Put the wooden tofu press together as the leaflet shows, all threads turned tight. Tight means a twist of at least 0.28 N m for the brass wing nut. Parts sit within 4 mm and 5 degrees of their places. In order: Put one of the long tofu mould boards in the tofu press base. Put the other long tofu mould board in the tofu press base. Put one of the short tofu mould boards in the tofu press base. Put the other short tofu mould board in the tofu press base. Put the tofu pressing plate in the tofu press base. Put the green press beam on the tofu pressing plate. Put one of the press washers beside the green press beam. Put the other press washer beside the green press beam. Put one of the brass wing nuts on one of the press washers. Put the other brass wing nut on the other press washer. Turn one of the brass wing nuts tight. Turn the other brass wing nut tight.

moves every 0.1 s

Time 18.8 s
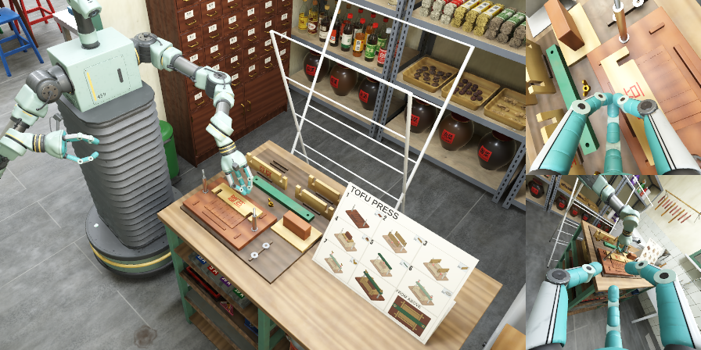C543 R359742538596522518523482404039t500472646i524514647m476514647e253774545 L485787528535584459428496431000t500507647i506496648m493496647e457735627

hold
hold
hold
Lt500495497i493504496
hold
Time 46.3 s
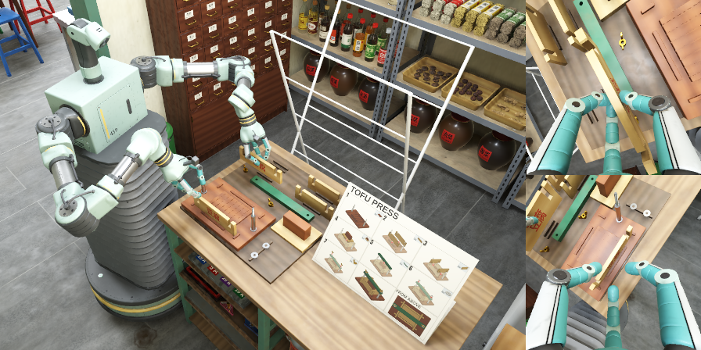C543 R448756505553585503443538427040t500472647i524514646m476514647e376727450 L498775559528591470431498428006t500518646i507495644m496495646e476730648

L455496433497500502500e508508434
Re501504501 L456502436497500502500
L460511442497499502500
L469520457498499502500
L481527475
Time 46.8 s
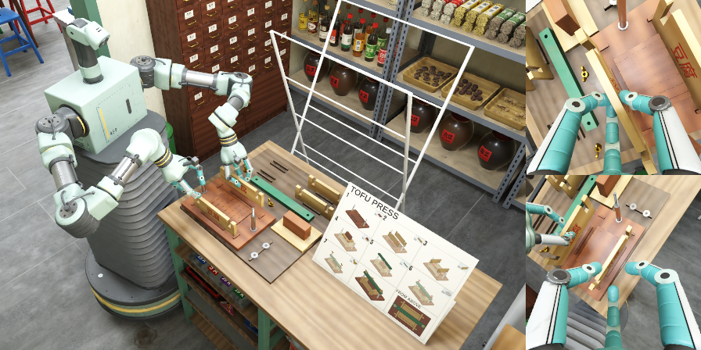C543 R448756505553585504443538427040t500472647i524514646m476514647e376727450 L482779535526591468431494427006t500518646i507495644m496495646e478734624

L492523490
L497515499
hold
Lm511512491
L499498501499500500500
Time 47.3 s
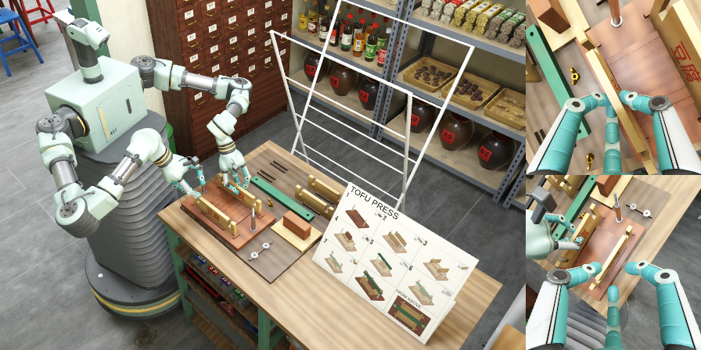C543 R448756505553585504443538427040t500472647i524514646m476514647e376727450 L481785533526591468432494427006t500518646i507495644m496495646e477739621

hold
hold
L500499501500501500500
L500500501
L500503501501501500500
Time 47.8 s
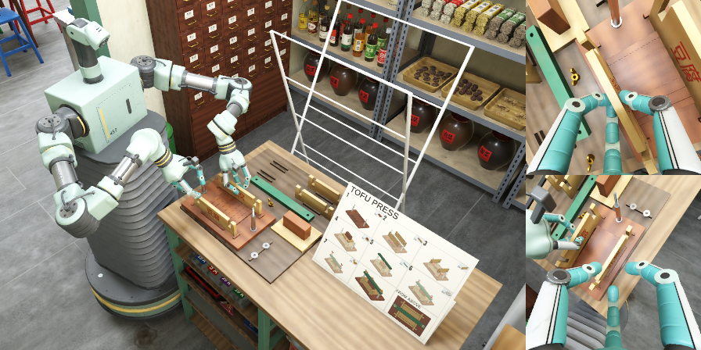C543 R448756505553585504443538427040t500472647i524514646m476514647e376727450 L482785533526591467431493428006t500518646i507495644m496495646e477739622

L499506501
L499507500
L499507500
hold
hold
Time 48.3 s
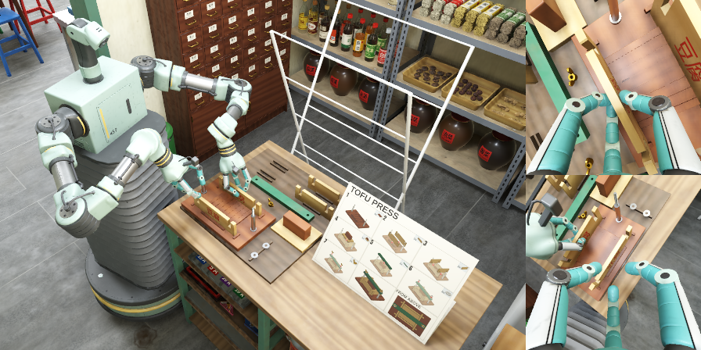C543 R448756505553585504443538427040t500472647i524514646m476514647e376727450 L482787533525591467431494428006t500518646i507495644m496495646e477740621

hold
L499500501t500488494i491506494m508508494
Lt500496498i497502498m503503498
Lt500501500i501500500m499500500
Lt500502500i502499500m498499500
Lt500503500i503499500m497499500
Lt500504500i503498500m496498500
Lt500509500i509495501m484492500
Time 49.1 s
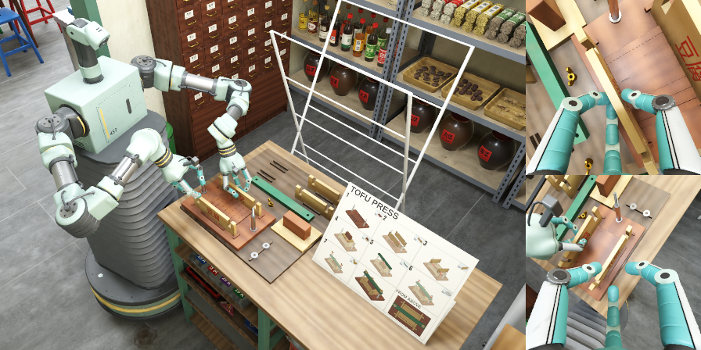C543 R448756505553585504443538427040t500472647i524514646m476514647e376727450 L482788533525591468431494428013t500522646i510493644m493493646e477741622

Lt500505500i510495502m486494501
Lt500501500
Lt500497500i505498501
Lt500498500
Li502499501m499500500
L499496502m499500500
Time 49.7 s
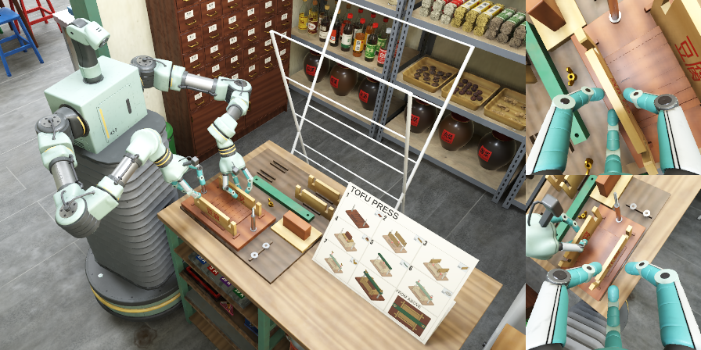C543 R448756505553585504443538427040t500472647i524514646m476514647e376727450 L482788533525591468431494428033t500525647i521488646m479487647e477741622

L496485506
L495472511t500503500i503498500m497498500
L504462514499500498500
L519460516498500496500
L542468514498500495500m499500500
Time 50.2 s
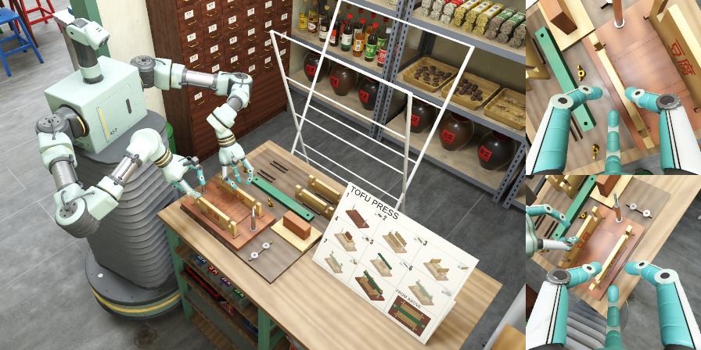C543 R448756505553585504443538427040t500472647i524514646m476514647e376727450 L482779536526591467431494428039t500528647i524486647m477486647e478734625

L561478511498500495500
L574489508498500495500e500500510
L578496505497500494500
L579502503497499494500
L578506501497499494500
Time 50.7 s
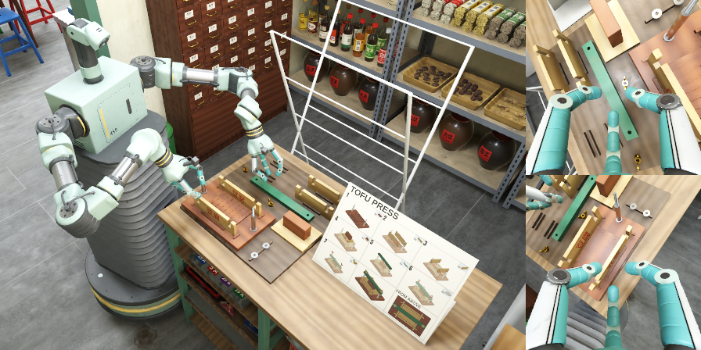C543 R448756505553585504443538427040t500472647i524514646m476514647e376727450 L508773540533587464430497428040t500528647i524486647m476486647e478732630

L576511498498499494500
L570517496498500494500
L555522492498500495500
L537524490498500496500
L519518492499500497500
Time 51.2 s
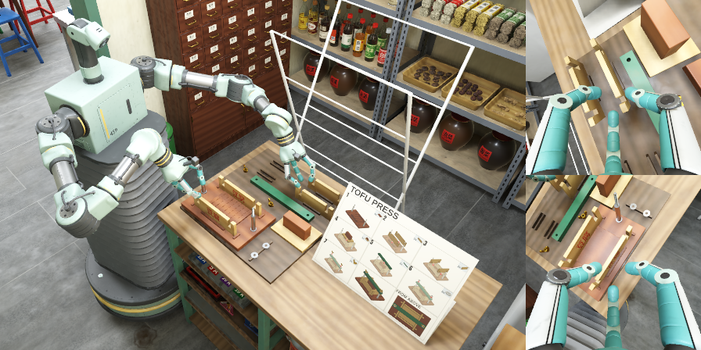C543 R448756505553585504443538427040t500472647i524514646m476514647e376727450 L539780538539584462431499428040t500528647i524486647m476486647e477736620

L507510495
hold
hold
hold
hold
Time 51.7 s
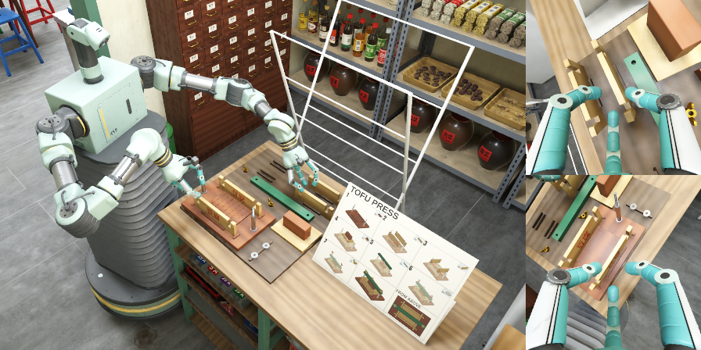C543 R448756505553585504443538427040t500472647i524514646m476514647e376727450 L541783537540583461431500428040t500528647i524486647m476486647e477738618

L502507496t500498499i497501499m502501499
L506515493t500494498i493504497m507504497
L508520490t500496500i496503500m504502500
L508520490t500497501i498502501
L507517491t500498501i498501501m501501501
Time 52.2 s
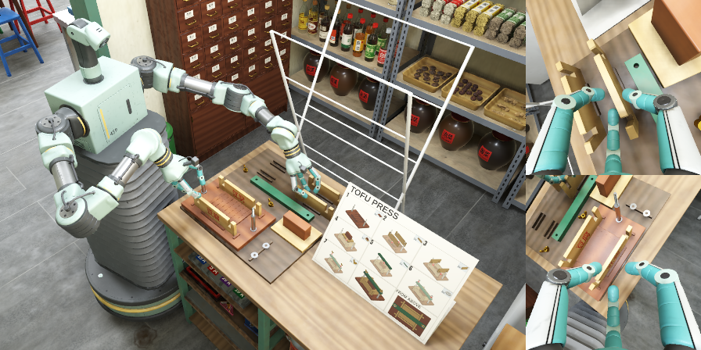C543 R448756505553585504443538427040t500472647i524514646m476514647e376727450 L544789534540583461430500428030t500523646i520489646m480488646e476740613

L505514493t500496501m503502501
L503508496t500497499i495502498m505503498
Lt500498500i499501500m502501500
Lt500496498i495503498m505503498
Lt500498500i500500501m501500501
Lt500497501i498501501m502501501
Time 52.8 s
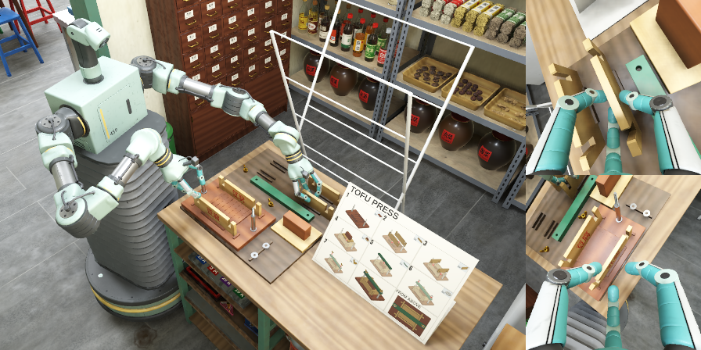C543 R448756505553585504443538427040t500472647i524514646m476514647e376727450 L546793532540583461431500428020t500518646i516491646m485491646e475742608

Lt500502501i498501501m502501501
Lm503502500
Li496502500m504503500
Li496502500m504503500
Li496502500m504503500
